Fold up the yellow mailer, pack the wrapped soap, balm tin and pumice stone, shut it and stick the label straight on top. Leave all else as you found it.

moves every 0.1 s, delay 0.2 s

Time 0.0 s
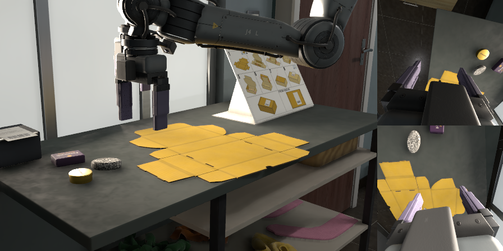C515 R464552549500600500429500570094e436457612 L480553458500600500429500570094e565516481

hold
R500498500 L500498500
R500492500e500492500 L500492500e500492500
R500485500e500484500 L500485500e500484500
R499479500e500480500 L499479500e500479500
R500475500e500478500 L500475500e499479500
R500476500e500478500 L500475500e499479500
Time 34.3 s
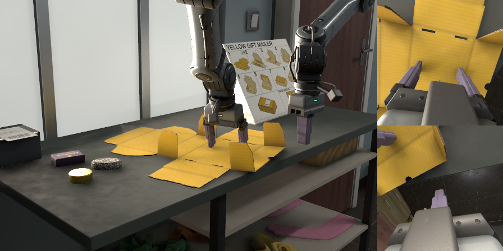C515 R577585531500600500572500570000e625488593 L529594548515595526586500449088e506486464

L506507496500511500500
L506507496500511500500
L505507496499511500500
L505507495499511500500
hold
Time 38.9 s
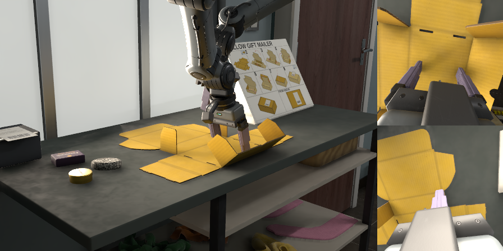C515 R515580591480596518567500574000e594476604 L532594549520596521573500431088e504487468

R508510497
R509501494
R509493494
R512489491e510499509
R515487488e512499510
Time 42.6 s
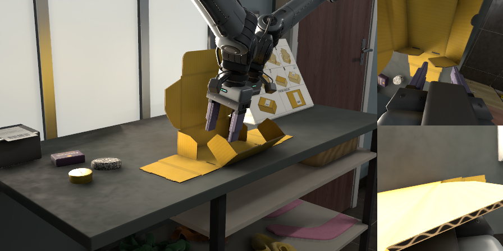C515 R536579572477595521567500574000e609479608 L521574511485598514573521435060e491468442

L489505510499500499500
L484504515497500497500
L482503516495500494500
L481506517494500493500
L482509514493500493500
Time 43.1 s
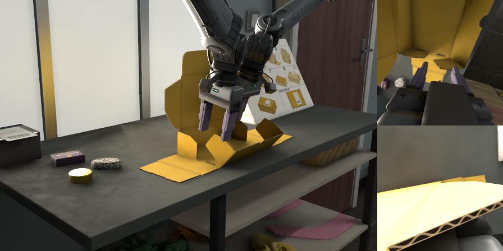C515 R536579572477595521567500574000e609479608 L515575517489599510574514434060e491469443

L484511512494500494500
L487511510495500495500
L492510506497500497500
R501505501 L497508503
R500499503499499499500 L501506502
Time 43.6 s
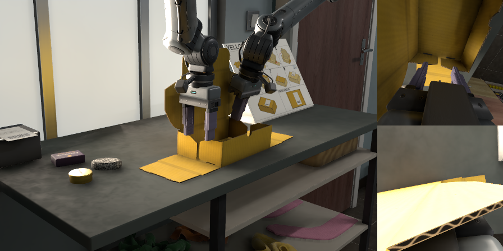C515 R536579572477595521567500574000e609479608 L507579523500600500575500434059e497477450

R501492506499499498500 L504506504500500500508
R516488513498500496500 L506506507501500501500
R534490519496500495500e530495515 L508507506502500502512
R542500523495500494500e531493516 L509507505502499502500
R539509524496500494500e526493512 L506507503502500502500
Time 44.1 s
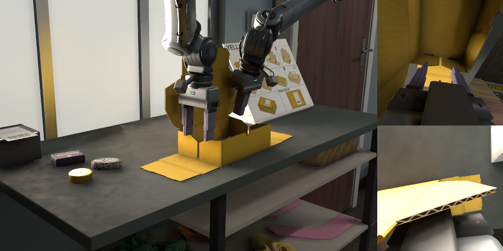C515 R545575579483597516566499575000e617478611 L509579526498600501575502434060e498478451

R537516523496500493500e521494509 L504508500
R537520523495500493500e517495507
R537521523495501493500e515495506
R535520522496501494500e512495505
R528516517496500494500
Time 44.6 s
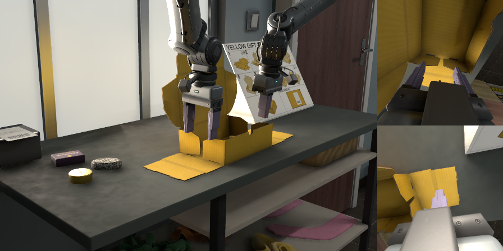C515 R563583591494599508567497575000e629475617 L509579527497600503575505434070e497477451

R521511512496500494500
R511506505497500496500
hold
hold
hold
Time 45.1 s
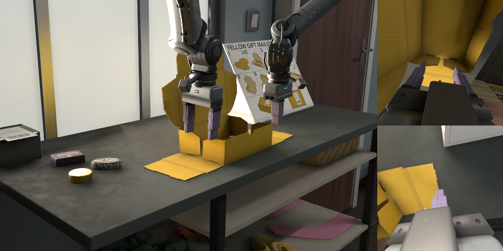C515 R572588596502600503566497575000e630474617 L509579527497600503575505434070e497477451

hold
hold
R502500500
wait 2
R504504507500499500500 L504510497499499500496
R506507513 L504510497499499499500
R506511511500499499500
R503514503 L504510496499500499500
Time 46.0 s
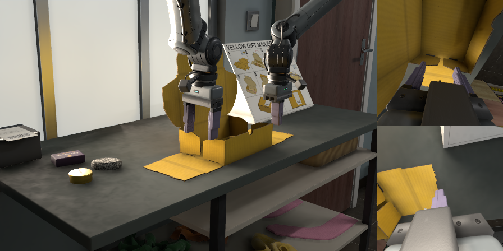C515 R573590599502600503566496575000e630474618 L510579527497600503575504434070e498478451

R501512499 L504510496498500498500
R500508498
R496504495 L503509497
R494501491
R496499494
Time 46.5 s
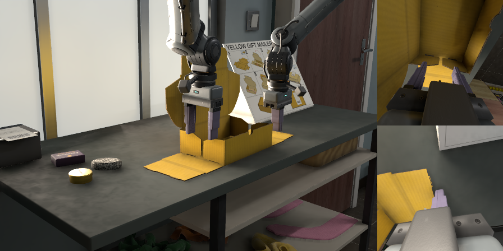C515 R572595599503600503565496576000e627476615 L510579527499600502575502434065e498478452

R497498494499500501500
R497493494498500502500
R496488494496500504500
R495484494493500506500e513490512
R494481492490500509500
